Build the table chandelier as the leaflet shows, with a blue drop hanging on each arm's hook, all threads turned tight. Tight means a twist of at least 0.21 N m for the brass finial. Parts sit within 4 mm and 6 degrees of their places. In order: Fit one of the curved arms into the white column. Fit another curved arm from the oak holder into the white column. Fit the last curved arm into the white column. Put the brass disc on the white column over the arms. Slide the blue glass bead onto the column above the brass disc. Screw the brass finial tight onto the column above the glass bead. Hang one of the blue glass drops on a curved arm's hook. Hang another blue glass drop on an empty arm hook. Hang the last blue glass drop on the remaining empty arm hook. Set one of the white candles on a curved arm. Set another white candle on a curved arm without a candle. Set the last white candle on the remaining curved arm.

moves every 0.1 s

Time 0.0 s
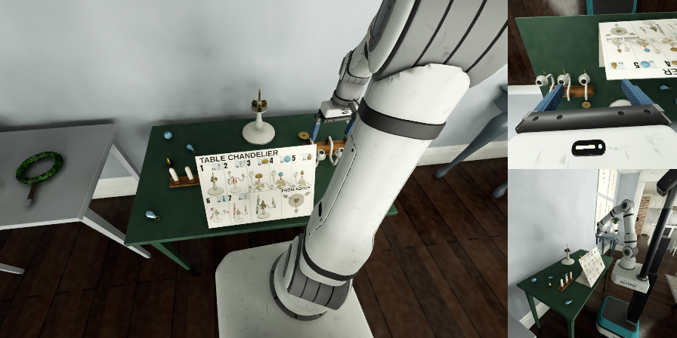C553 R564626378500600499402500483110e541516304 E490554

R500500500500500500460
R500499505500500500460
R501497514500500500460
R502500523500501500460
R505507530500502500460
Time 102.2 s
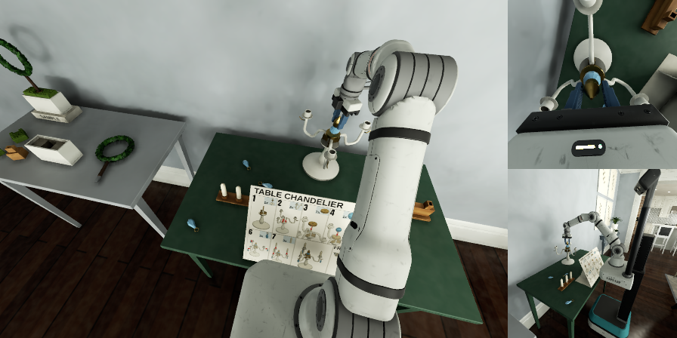C551 R583636415499600500534501406035e563545330 E513552

R500500500500441499500
R499499499500445499489
R500499500500464500500
R500500500500485500500
hold
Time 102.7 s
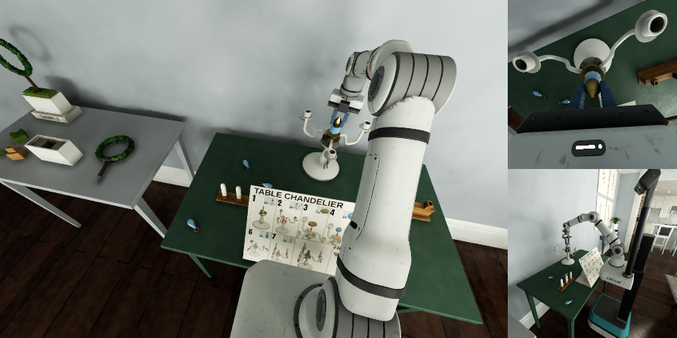C551 R583636415500600500588500453028e563545330 E513552

hold
hold
hold
R501500500500523500500
R501500500500546500500
R501500499500558500500
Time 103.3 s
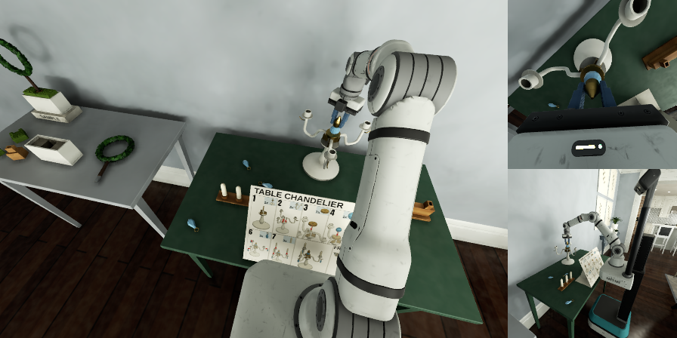C551 R583636415500600500563500423028e563545330 E513552

R501500499500559501500
R501500499500560501500
R501500499500560501500
R501500499500560500500
R501500499500560500500
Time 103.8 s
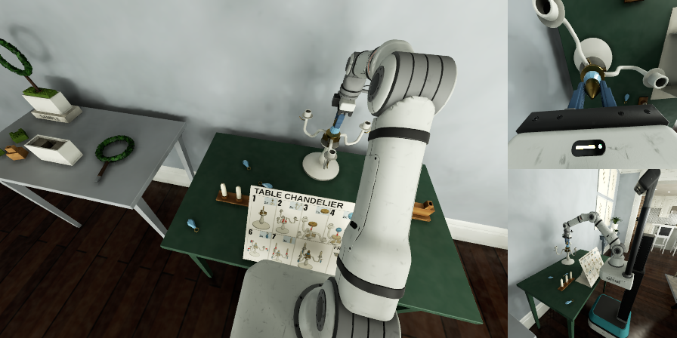C551 R583636415500600500466500406028e563545330 E513552

R501500499500560501500
R501500499500560501500
R501500499500560501500
R501500498500559500500
R501500498500559501500
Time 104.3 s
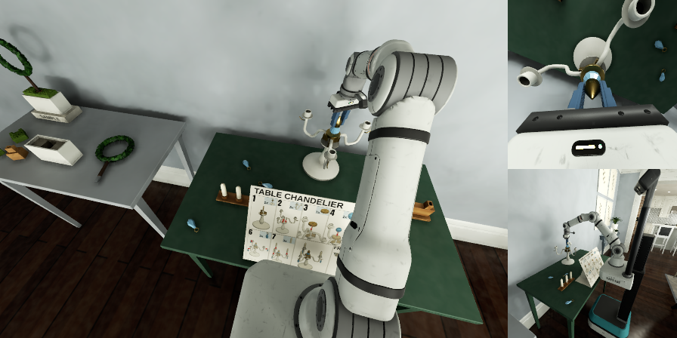C551 R583636415500600501402500480028e563545330 E513552

R500500498500560501500
R500500498499560501500
R500500499499560501500
R500499499500560501500
R500499499500560501500
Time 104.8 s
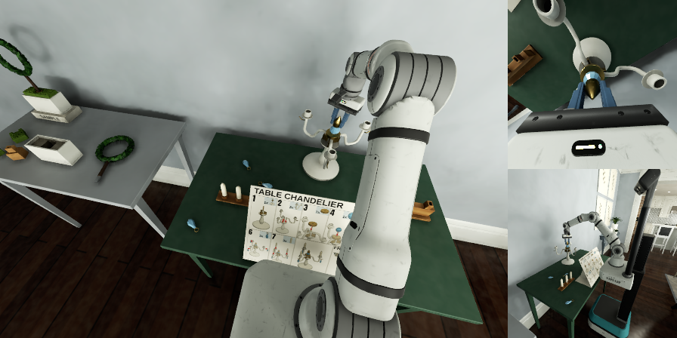C551 R583636415500600500433500574028e563545330 E513552

R500499499500559501500
R500499499500559501500
R500499499500559501500
R500499499501559501500
R500499499501559501500
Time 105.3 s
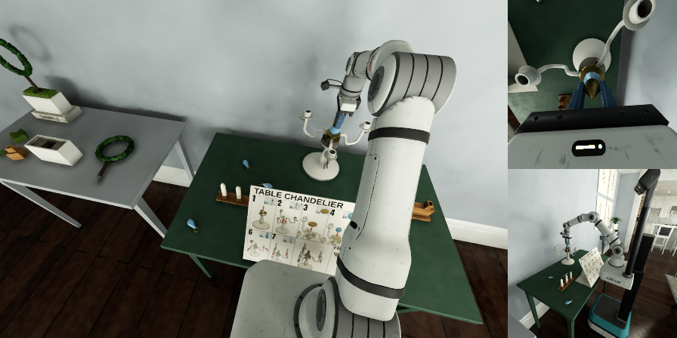C551 R583636415500600500529500596028e563545330 E513552

R500499499500560500500
R500499499500560500500
R500499499500559501500
R500499499500559501500
R500499499500556501500
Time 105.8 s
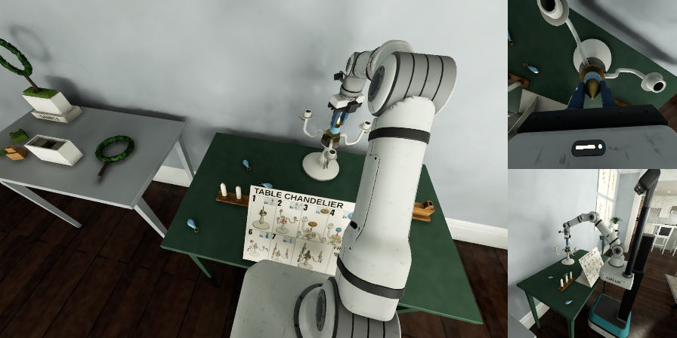C551 R583636415500600500597500524028e563545330 E513552

R500499499500537500500
hold
hold
hold
R500499499500500500510
R500499499500500500508
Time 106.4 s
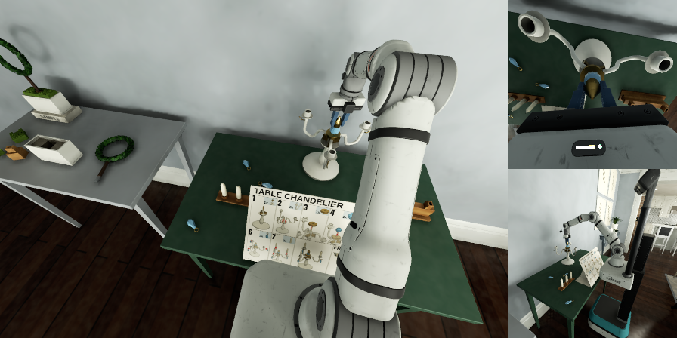C551 R583636415500600500600500502028e563545330 E513552

R500499499500499500500
R500499500500495500500
R500500500500476500500
R500500500500456499500
R500500500500444499500
